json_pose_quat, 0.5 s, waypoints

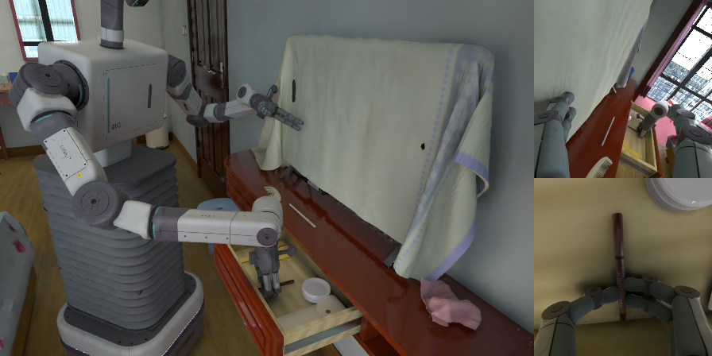R 651 -162 -3, 1 0 -100, 68 -73 1, 4, tips 0 -12 127, 12 9 128, -12 9 128. L 544 238 366, 81 -56 -17, -47 -79 39, 126, tips 0 75 145, 12 -74 147, -12 -74 147. Camera 923 -860 656, -34 85 -40, 93 38 2
{"right": {"position": [0.651, -0.162, -0.003], "rotation": [0.002, 0.930, 0.368, 0.002], "gripper": 0.004, "thumb": [0.000, -0.012, 0.127], "index": [0.012, 0.009, 0.128], "middle": [-0.012, 0.009, 0.128]}, "left": {"position": [0.544, 0.238, 0.366], "rotation": [0.314, 0.761, -0.076, 0.563], "gripper": 0.126, "thumb": [0.000, 0.075, 0.145], "index": [0.012, -0.074, 0.147], "middle": [-0.012, -0.074, 0.147]}}

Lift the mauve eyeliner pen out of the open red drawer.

{"right": {"position": [0.649, -0.163, 0.003], "rotation": [0.002, 0.930, 0.368, 0.000], "gripper": 0.000, "thumb": [0.000, -0.005, 0.124], "index": [0.012, 0.003, 0.127], "middle": [-0.012, 0.003, 0.126]}, "left": {"position": [0.546, 0.228, 0.362], "rotation": [0.315, 0.766, -0.072, 0.556], "gripper": 0.110, "thumb": [0.000, 0.062, 0.146], "index": [0.012, -0.061, 0.147], "middle": [-0.012, -0.061, 0.147]}}
